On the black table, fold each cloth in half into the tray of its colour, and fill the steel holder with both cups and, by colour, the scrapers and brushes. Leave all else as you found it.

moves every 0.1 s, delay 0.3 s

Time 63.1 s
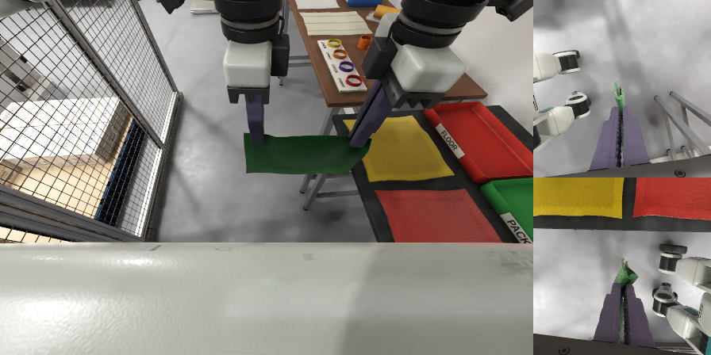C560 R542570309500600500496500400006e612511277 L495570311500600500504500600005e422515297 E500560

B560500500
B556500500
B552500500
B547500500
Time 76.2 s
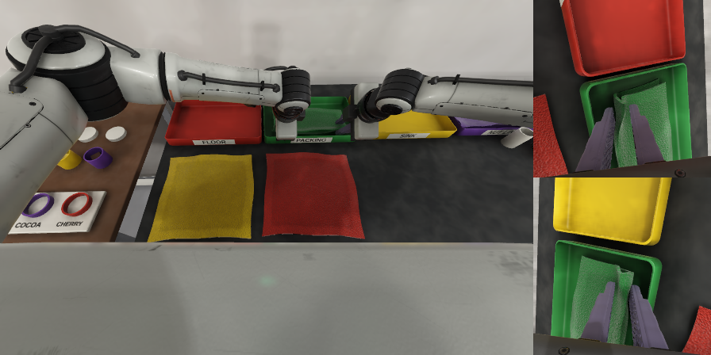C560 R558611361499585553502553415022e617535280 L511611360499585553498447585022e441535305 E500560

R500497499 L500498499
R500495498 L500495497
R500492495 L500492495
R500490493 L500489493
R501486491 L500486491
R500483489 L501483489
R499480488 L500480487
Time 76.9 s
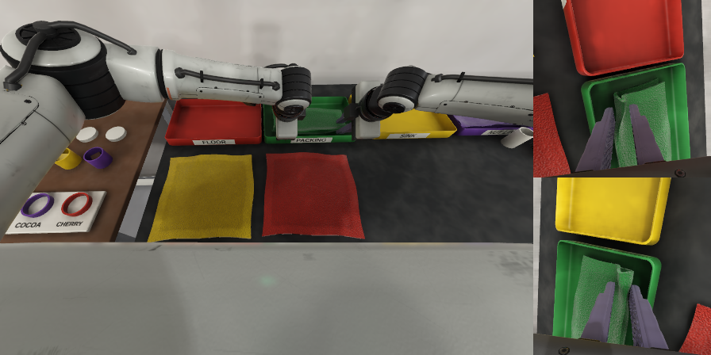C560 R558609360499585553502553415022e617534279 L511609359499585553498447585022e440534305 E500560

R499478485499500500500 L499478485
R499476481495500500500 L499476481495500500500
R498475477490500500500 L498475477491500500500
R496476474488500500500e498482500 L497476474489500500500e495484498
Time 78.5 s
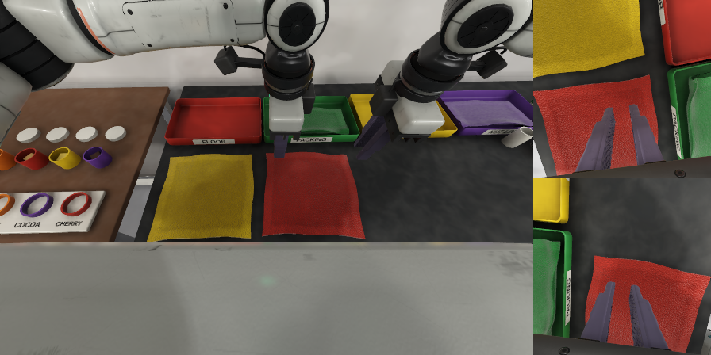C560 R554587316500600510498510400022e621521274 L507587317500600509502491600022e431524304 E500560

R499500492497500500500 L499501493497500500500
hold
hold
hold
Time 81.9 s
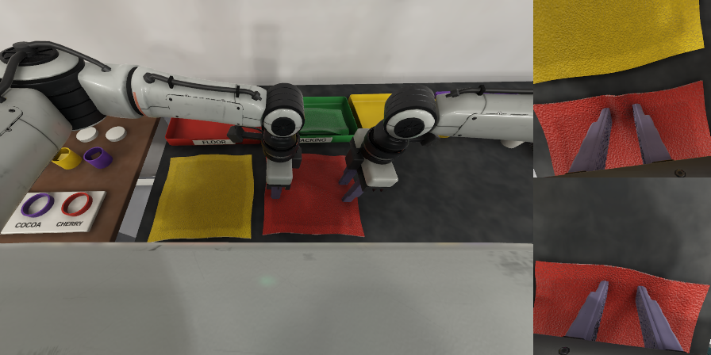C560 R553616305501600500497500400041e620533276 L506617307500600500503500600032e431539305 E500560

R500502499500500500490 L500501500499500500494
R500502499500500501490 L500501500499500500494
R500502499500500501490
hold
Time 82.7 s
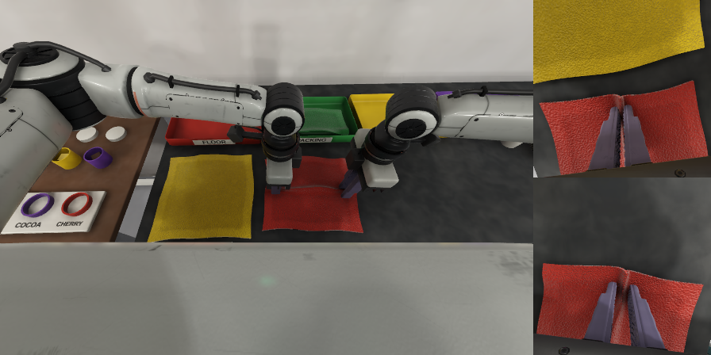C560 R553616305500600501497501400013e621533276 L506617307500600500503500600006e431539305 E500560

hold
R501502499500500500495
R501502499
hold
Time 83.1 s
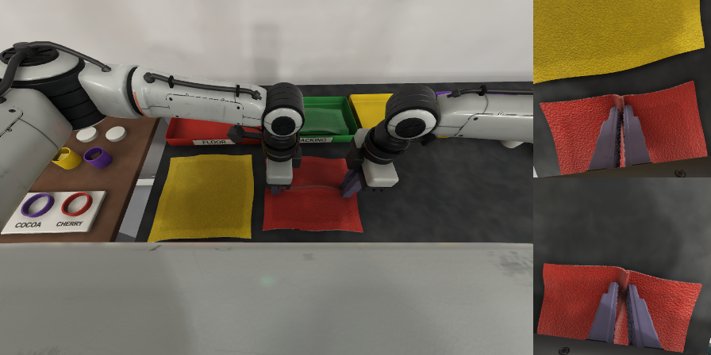C560 R553616306500600500497500400011e620533276 L506617307500600500503500600006e431539305 E500560

R501502499499500500500
R501502499499500500490
hold
hold
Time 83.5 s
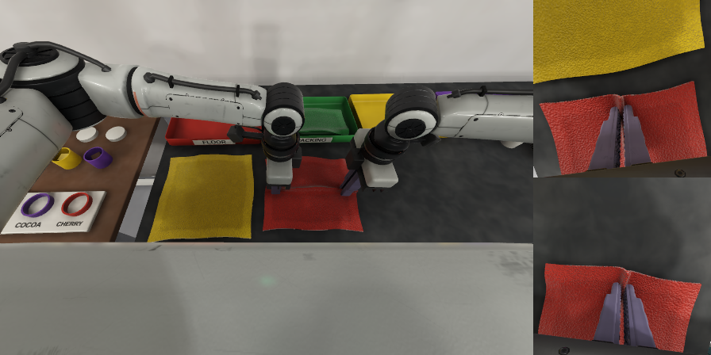C560 R553616306500600501497501400006e621533276 L506617307500600500503500600006e431539305 E500560

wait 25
R501498499 L500497500
R501494499 L500493500
R500487500 L499487500500500500490
R500481500 L499481500
R500476500 L500476500
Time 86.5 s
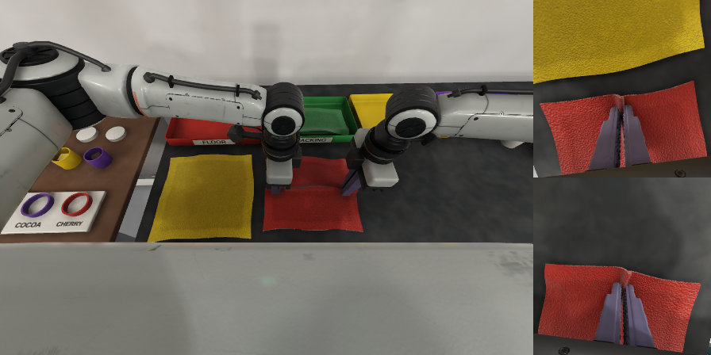C560 R553616305500600500497500400005e621533276 L506616306500600500503500600006e431539305 E500560

R500472500e500485498 L500472500
R500468500 L500468501
R500466500 L499466500
R500466500 L500465500
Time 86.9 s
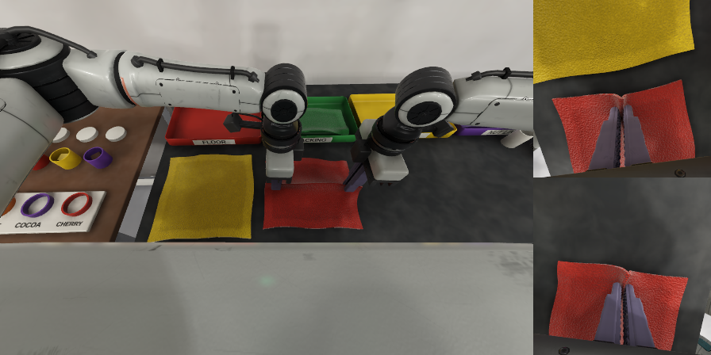C560 R553608305500600500497500400005e621530275 L506608306500600500503500600005e431535305 E500560

R500466500 L500466500
R499467502 L499467501
R497469503 L497469503
R494473506 L494473506501499500500e495482497
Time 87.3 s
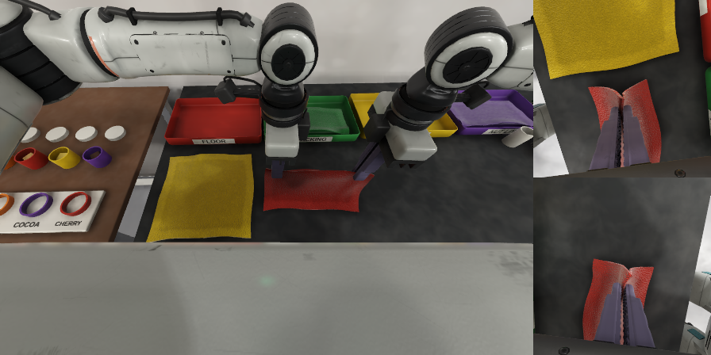C560 R553593305500600500497500400005e621523273 L506593307500600500503500600005e430528305 E500560

R491477510502500500500 L491477509502499500500
R487481515505499500500 L487481514504499500500
R484485520507499500500 L484485518506499501500
R481489524508499500500e484488513 L481489521508499501500
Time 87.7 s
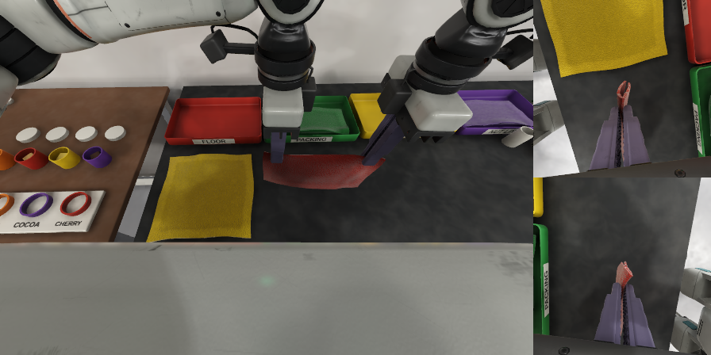C560 R552579307500600500497500400005e620518274 L504579308500600500503500600005e429520304 E500560

R479492526508499500500 L478492524508499500500
R477493527508499500500 L477493525508499500500
R476494527508499500500 L477494525508499500500
R477494527508498500500 L477494525508499501500
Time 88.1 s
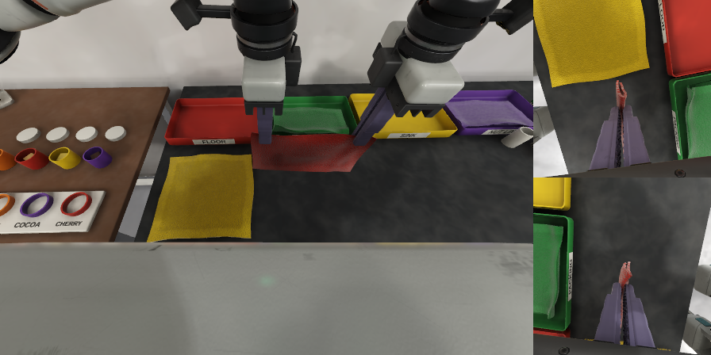C560 R545573315500600509498509400005e614513279 L498573315500600509501491600005e424516302 E500560

R477494527509498500500 L476494525508499501500
R477495527509499500500 L476495526508498500500
R477496527508499500500 L476496526508498500500
R476497527507499501500e479494510 L476498525508499500500
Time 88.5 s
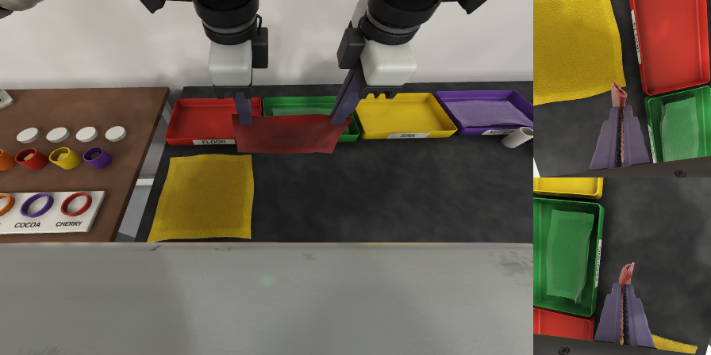C560 R535570326500598519500519402005e605510287 L487570326500598520500480598005e415516299 E500560

R476499527507500501500 L476499525507500500500
R476500527508500500500 L476500526507500500500
R476501526507500500500 L475500526507500501500
R476501526507500500500 L475501526507500501500e484502491
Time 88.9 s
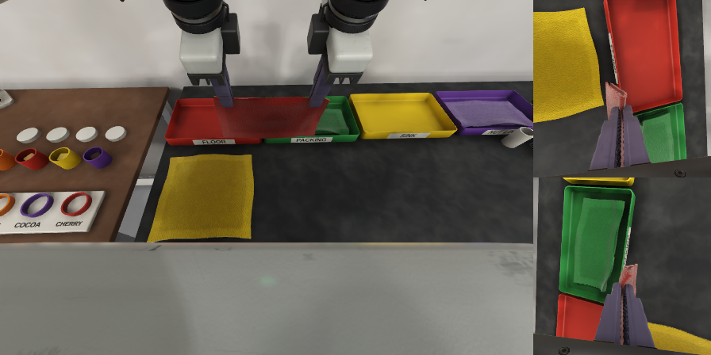C560 R524568338500595530502530405004e595508292 L477568338499595531498469595005e406517296 E500560

R476501526507500501500 L475501526507500500500e483503490
R476502526507500501500 L475501526507500500500e485505491
R476502526507500500500 L475502526506500500500
R476501526508500500500 L476501526507500500500
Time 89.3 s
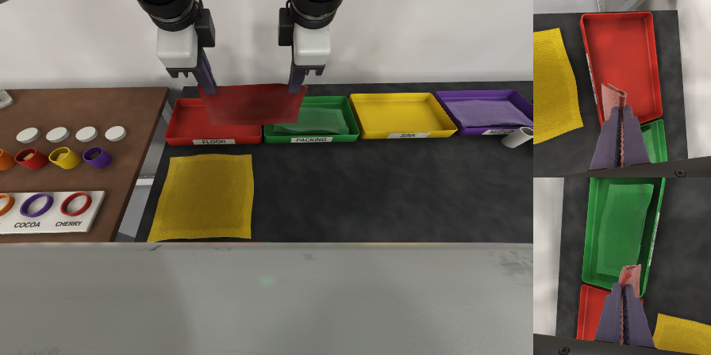C560 R513568350500592539502539408004e584508297 L466568349499592540498460592005e399518292 E500560

R476501526508500500500 L476501526507500500500
R476502526507500500500 L476501526507500500500
R476502526507500500500 L475501526507500500500
R476501526507500501500 L475501526507500501500
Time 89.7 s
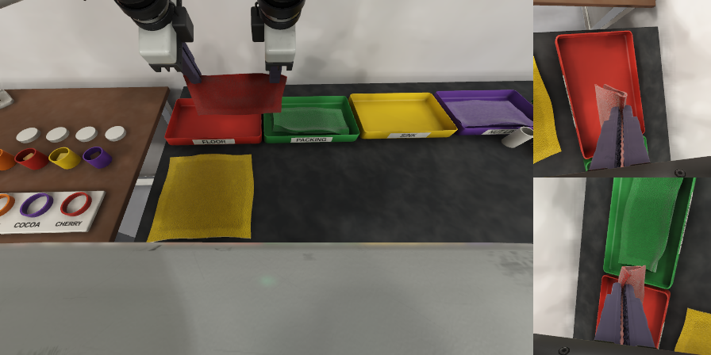C560 R503569361499588548502548412004e573510300 L455569360499587549498451587005e393521289 E500560

R476501526507500501500e473504501 L476501525507500501500
R478501525507500500500 L477501524507500500500
R480502523507500500500 L479502522506500500500
R484507518506499500500 L484506518505499500500
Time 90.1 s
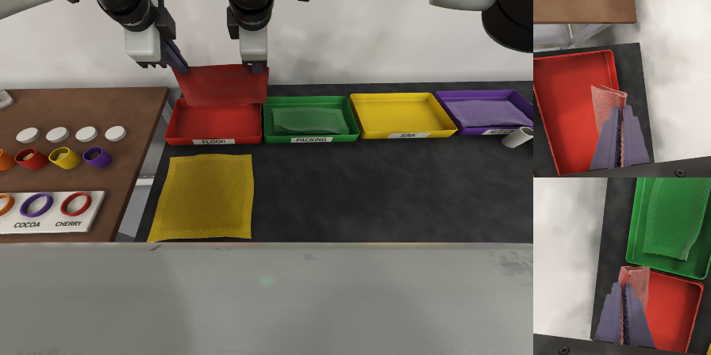C560 R492569373499583556501556417004e561513302 L445569372499582557499443582005e388524286 E500560

R490511514505499500500 L489510514505499500500
R495513509 L494514509504500500500
R498515506502500501500 L497515505e498503498
R499514504502500500500 L499514503501500500500
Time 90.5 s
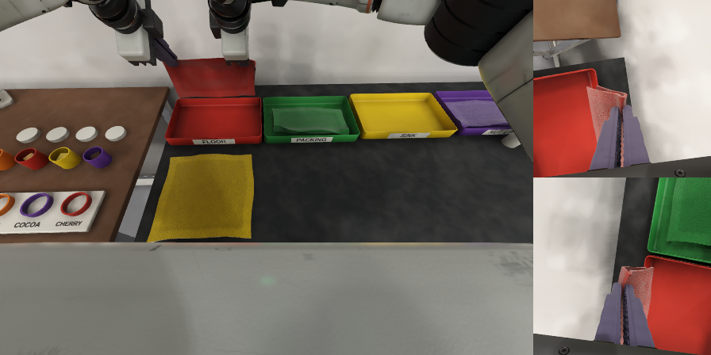C560 R483571382499578563502563422004e549516302 L436571381499577563499437577005e386527284 E500560

R501512502502500500500 L500511502502500500500
R501508501 L500508501
R501506501 L500506501
R500503501
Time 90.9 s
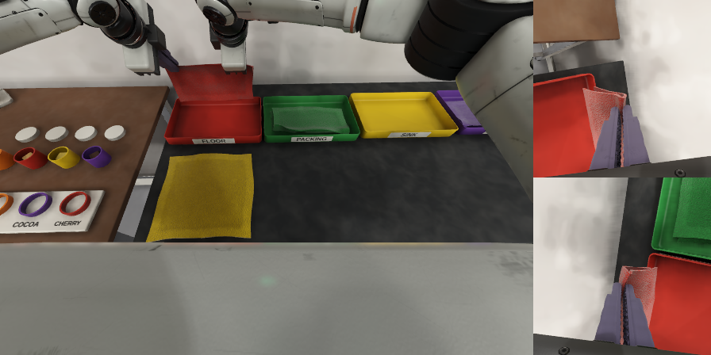C560 R481576385499575566502566425004e547519303 L434576384499575566499434575005e385528283 E500560

hold
hold
hold
hold
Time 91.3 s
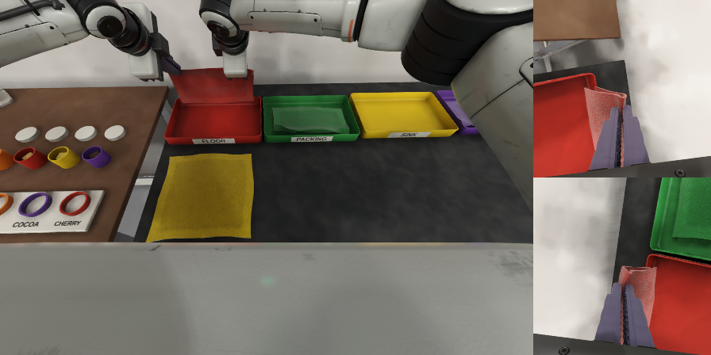C560 R481579386498575566502566425004e547521303 L434579385499574567499433574005e385530283 E500560

hold
R500500500501501500500
hold
hold
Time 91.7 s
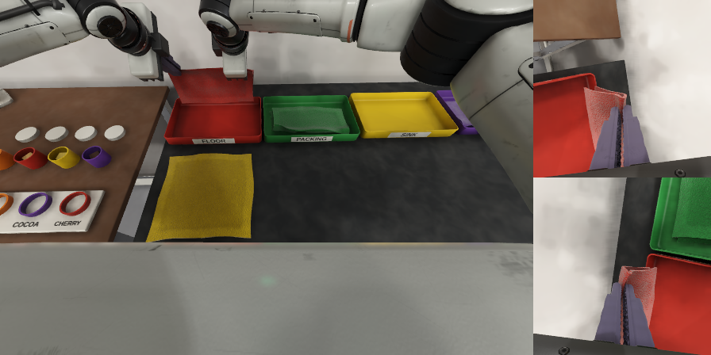C560 R481579386498575566502566425004e547521303 L434579385499574567499433574005e385530283 E500560

R501502501 L500503501
R501506501 L500506501
R500510502501500500500e498503501 L499510501501500500500
R500513502e498504501 L499513501
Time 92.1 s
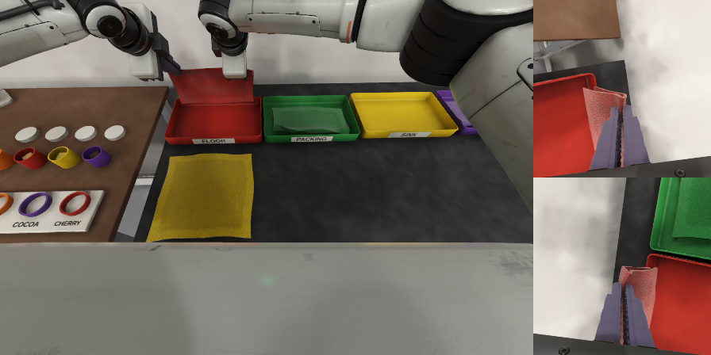C560 R481579386499574567501567426004e547521303 L434579385499574567499433574005e385530283 E500560

R500514499501500500500e500505501 L499515499501500500500
R501514496e503505501 L500514497
R501513492501500500500e504503501 L500513493501500500500
R501512489 L500511489
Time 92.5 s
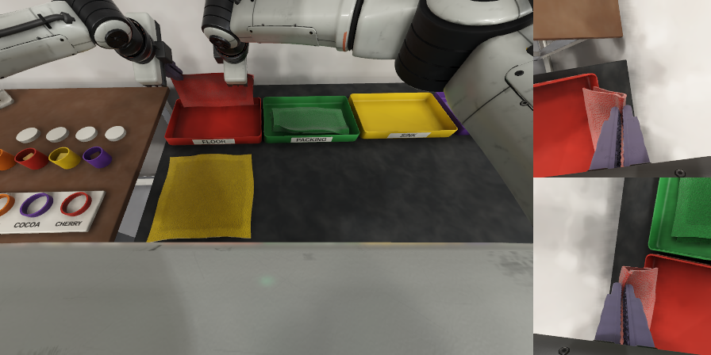C560 R481584386499574567501567426004e547523303 L434584385499574567499433574005e385532284 E500560

R500510488 L500510487
R500510487 L500510487
R501511487 L500511487
R501511487 L500511487
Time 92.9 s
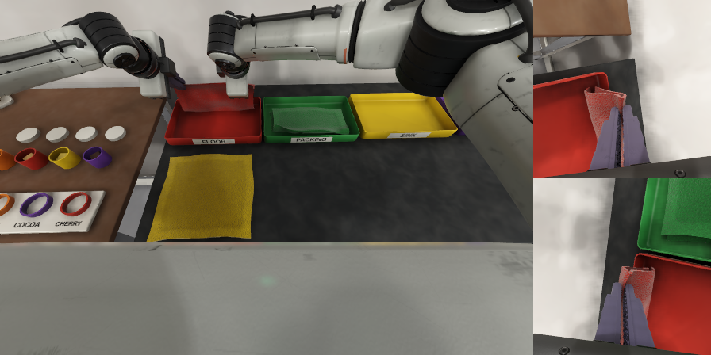C560 R481590383499573568501568427004e548525304 L434589382499573568499432573005e383534282 E500560

R500510487 L500510487
R500510486 L500511486
R501511487 L500511487
R501511488 L500511488
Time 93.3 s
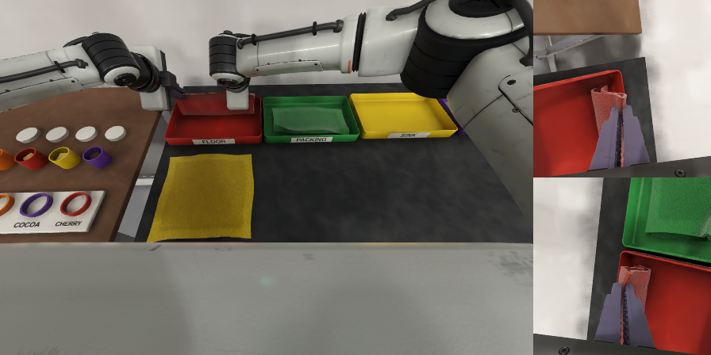C560 R482594377499573568501568427004e550526304 L434594377499573568499432573005e381536279 E500560

R501512488 L500512488
R500513488 L500512488
R500513489 L500512489
R500512489 L500513489
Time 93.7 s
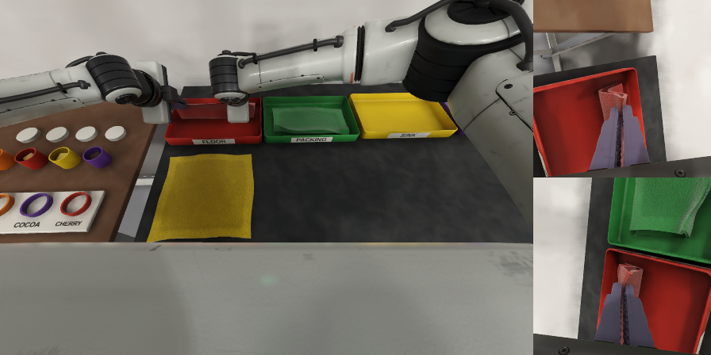C560 R482599372499573568501568427004e551527304 L434599371499573568499432573005e379538276 E500560

R501512488e499501500 L500513489
R501512489 L500512488
R500510490 L500510490
R500509492 L500509492
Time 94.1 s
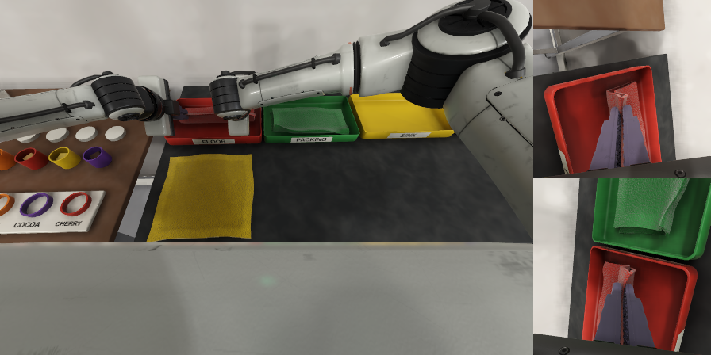C560 R482604367499573568501568427004e552530305 L434604366499573568499432573005e377541274 E500560

R500507494 L500507495
R500505496 L500504496
hold
L500501499
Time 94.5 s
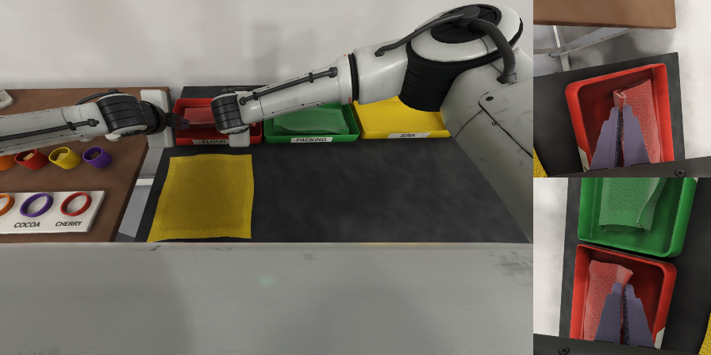C560 R482609362499573568501568427004e551531305 L434609361499573568499432573005e376543272 E500560

hold
hold
R501500500500500500516 L500500500500500500516
hold
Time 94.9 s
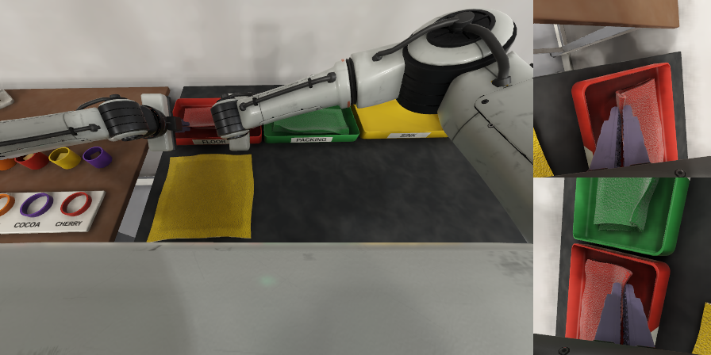C560 R482610361499573568501568427004e551532305 L434610360499573568499432573005e376543272 E500560

hold
R500499500
hold
hold
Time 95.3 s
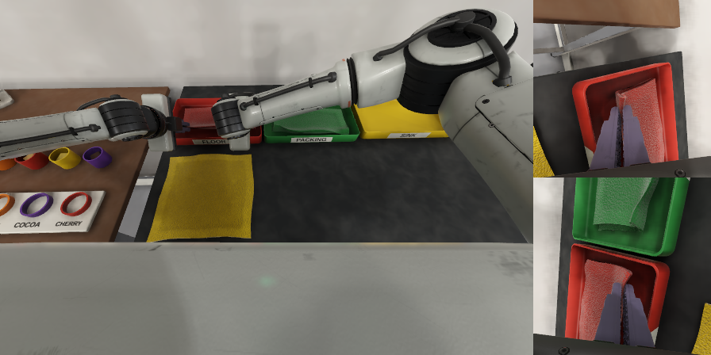C560 R482610361499573568501568427004e551532305 L434610360499573568499432573005e376543272 E500560

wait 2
R500499498 L500498499
R500496496 L500496497
R500493494 L500493494
R500491492 L500491491
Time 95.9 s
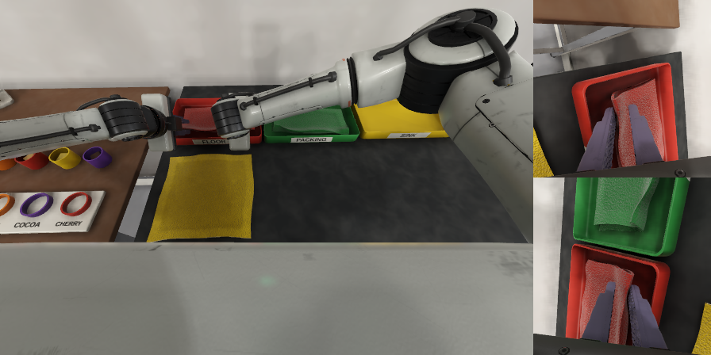C560 R482610361499573568501568427020e551531305 L434610360499573568499432573021e376543272 E500560

R500488489 L500488489
R500486487 L501485487
R500483486 L500483486
R501481486499500500500 L500481486499500500500
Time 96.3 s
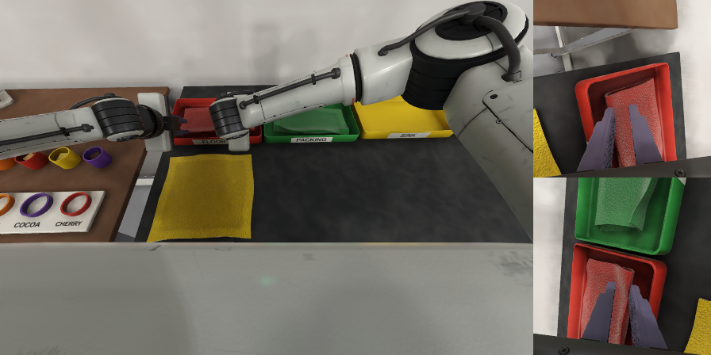C560 R482607359499573568501568427020e552530305 L434608358499573568499432573021e375542270 E500560

R501480486494500500500 L500480486494500500500
R500479487489500499500 L500480487489500500500
R499481489487500499500 L501482489487500500500
R500484492488500500500e503487498 L501483492488500500500
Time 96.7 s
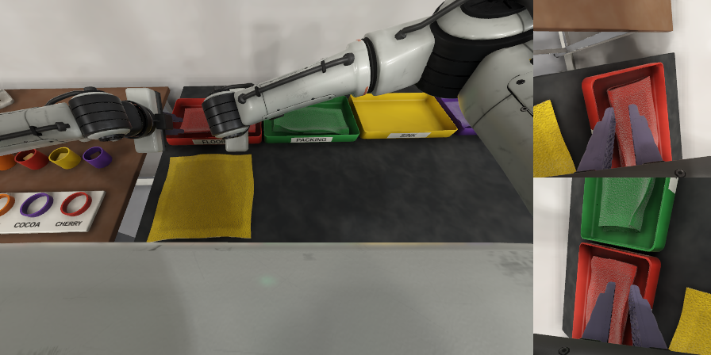C560 R482600353498573568501568427020e554525305 L435600352499573568499432573021e372539267 E500560

R501486494490500500500e503489498 L500485494490500500500e504486509
R500487495491500500500 L500487494491500500500
R500489495493500500500 L500490495492500500500
R499492496494500500500 L500492497494500500500
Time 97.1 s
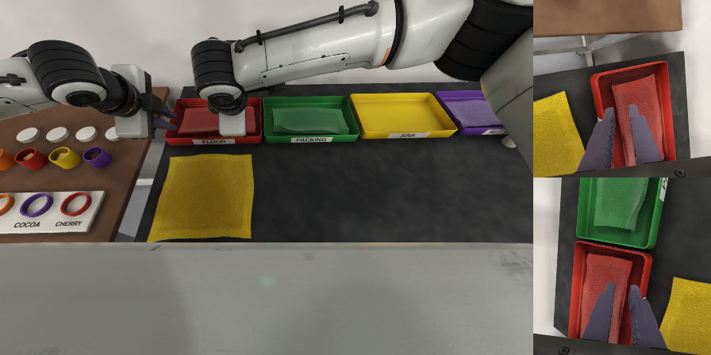C560 R482592348499584554502554416020e556519304 L435592347499584555499445584021e373534268 E500560

R500494497496500500500 L500494498496500500500
R500496498497500500500 L500496498
L501498499499500500500
hold
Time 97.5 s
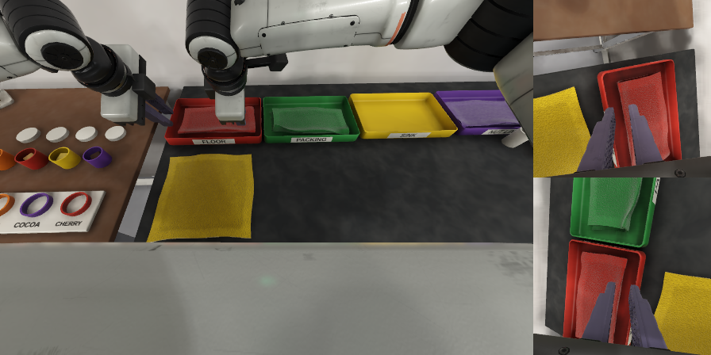C560 R482587346499590544502544410020e557517303 L435587345499590544499456590021e374530271 E500560

hold
hold
R504501503500500500479 L499501495498500500529
R509503508 L499501488496499500500
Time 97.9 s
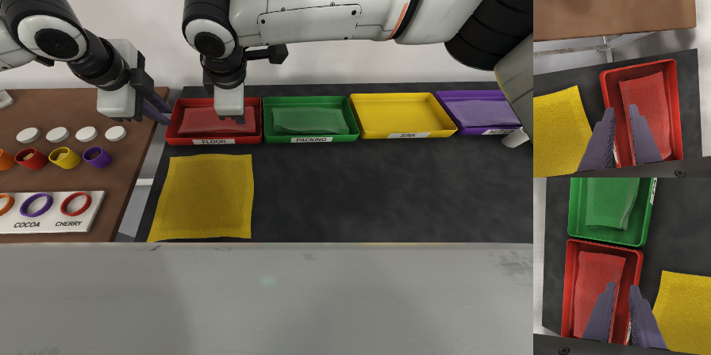C560 R482586345499591542502542409020e557517303 L435586344499591542499458591021e375529271 E500560

R514505513499500500500 L500502481493499500500
R518506517498500500500 L500503475491500500500
R522508520498500500500 L499504471490500500500
R524509521498500500500 L499504468488499499500
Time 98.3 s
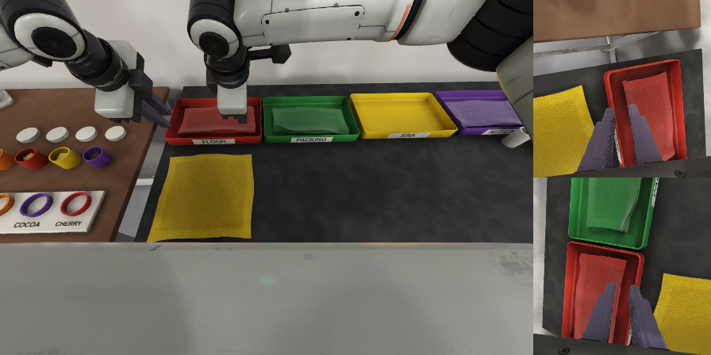C560 R484587347499591542502542409020e558517304 L435586342499592540498460592021e375529271 E500560

R525508522498500500500 L499504466487499499500
R525508522498500500500 L499503466488500500500
R525509522497501500500 L499503467488500500500
R524509521e508504500 L500503468488499500500e498497497
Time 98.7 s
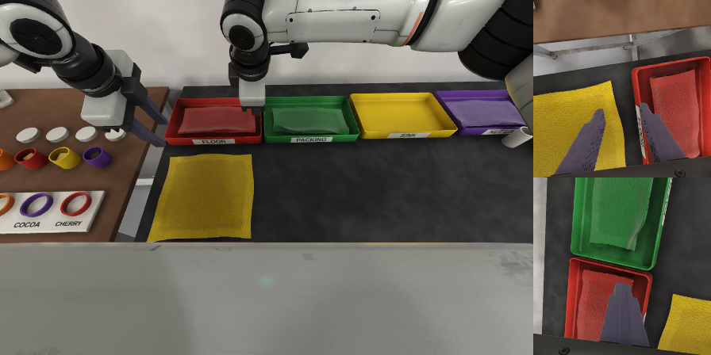C560 R493590355499592539502539408000e565521304 L434588329500597525497475597050e373529269 E500560

R520512518498500500500 L500503473489499500500
R515516514 L499502479492500500500
R509521508 L499502488495500500500
R504523504 L500501495
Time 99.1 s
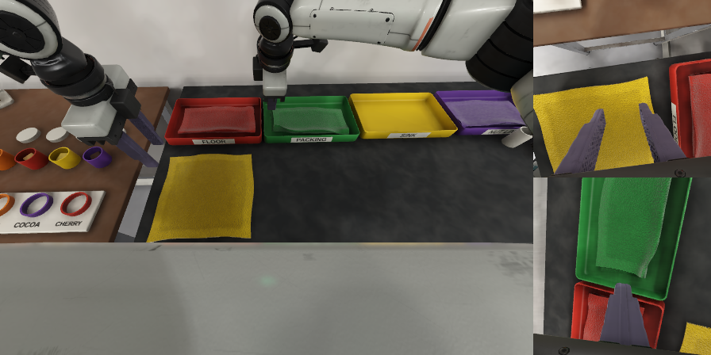C560 R504594364499594535501535406000e570524304 L434589315500600508496492600050e372529267 E500560

R502522502
R501519501
R500516500
R500513500
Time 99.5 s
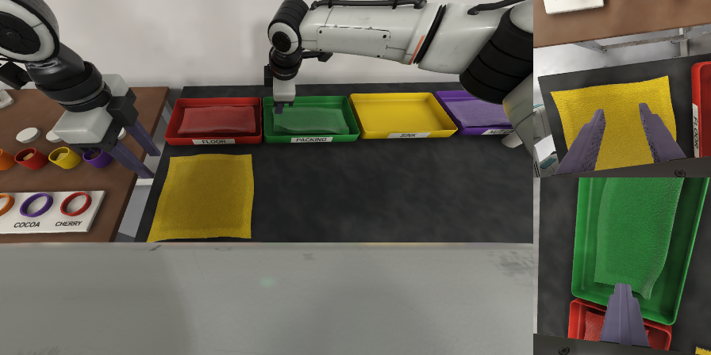C560 R508602369499594534502534406000e571529304 L434590309500600500496500600050e372529267 E500560

R500510500
R500506501
hold
R500501500
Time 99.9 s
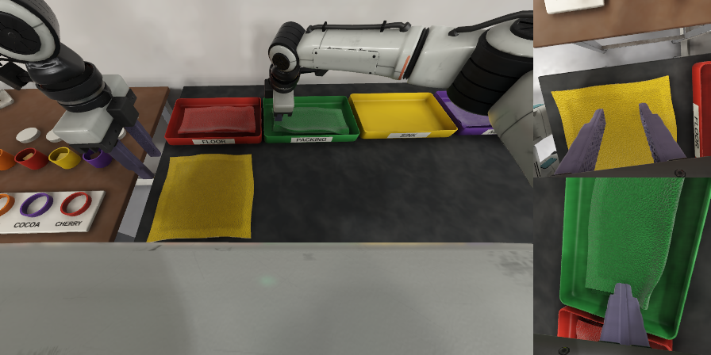C560 R509610369499594534502534406000e571533304 L434590309500600500496500600050e372529267 E500560

hold
hold
R500500497
R501500494
R501500491
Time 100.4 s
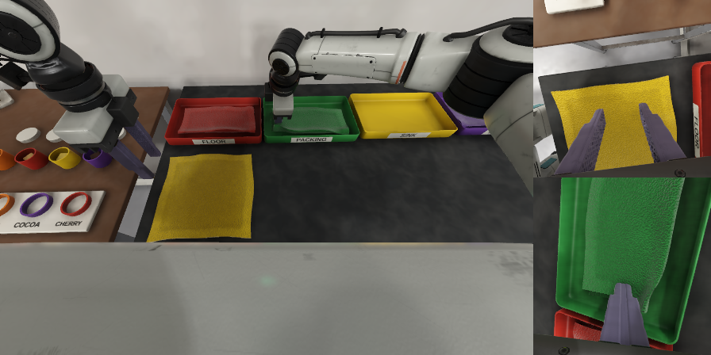C560 R509611369499594534502534406000e571534304 L434590309500600500496500600050e372529267 E500560

R500500488e504495500
R500500486
R500500486
R500501486
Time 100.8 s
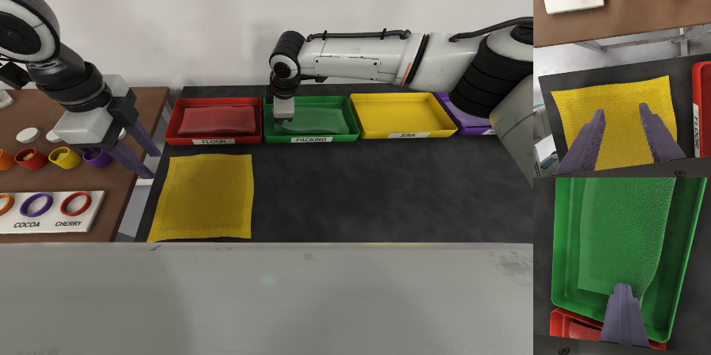C560 R509612366499594534502534406000e572533304 L434590309500600500496500600050e372529267 E500560

R500500486
R500499485
R501498487
R500494492498500499500
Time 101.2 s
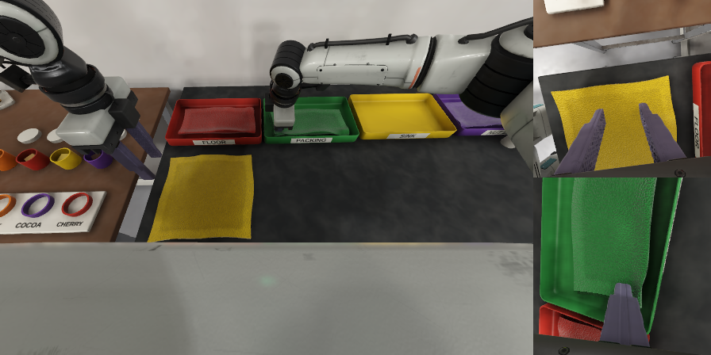C560 R509612359499594535502535406000e576532303 L434591309500600500496500600050e372529267 E500560

R500489496
R499486498498500500500
R500486498497500500500
R499486498
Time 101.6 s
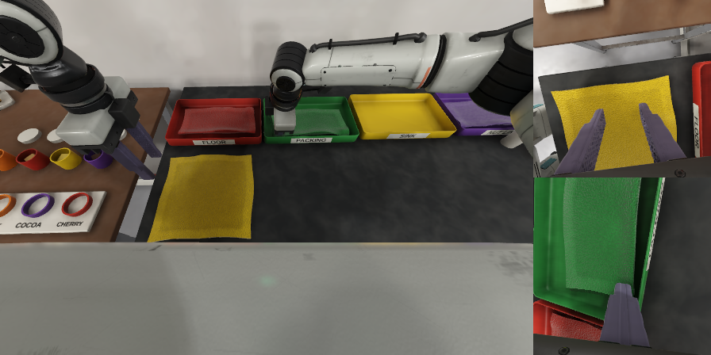C560 R509610355500594533502533406000e577531303 L434590309500600500496500600050e372529267 E500560

R497486497498500500500
R496486496e496489500
R496486496498500500500
R496487495
